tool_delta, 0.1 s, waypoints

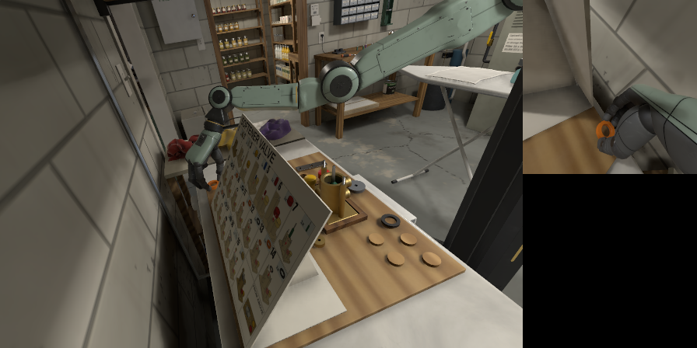R -219 419 627, 0 100 0, -70 0 -71, 34, tips 20 27 149, 31 79 150, 8 80 150, -13 50 69. Base. Camera 476, -7 55 83, 99 13 0

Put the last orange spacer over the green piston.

R500500498499500501485t501514497i499495499m500495499r500501499 B500500500
